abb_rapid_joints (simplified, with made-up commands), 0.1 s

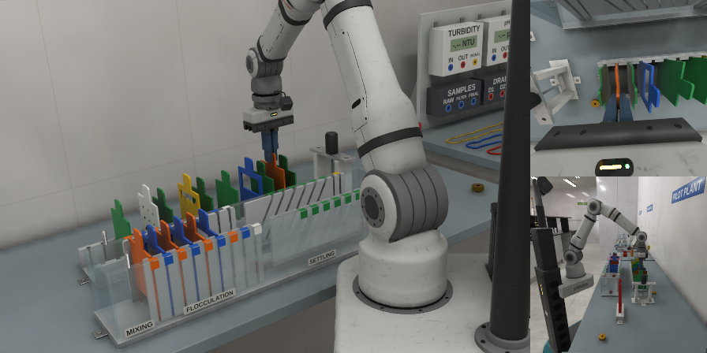R joints 59 25 103 0 52 -9, 330 -444 960, 0 0 -100, 76 65 0, 3. Torso joints 461. Base. Camera 138 931 1422, 14 -93 -35, -99 -13 -7
MoveAbsJ [58.7,24.9,102.5,-0.1,52.5,-9.2], v10, fine, tool0;
g_MoveTo 3.1;
Set_torso [460.8];
Set_base [0.0,0.0,0.0];

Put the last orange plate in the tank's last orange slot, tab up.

MoveAbsJ [58.7,23.6,101.7,-0.1,54.5,-9.2], v60, fine, tool0;
g_MoveTo 0.0;
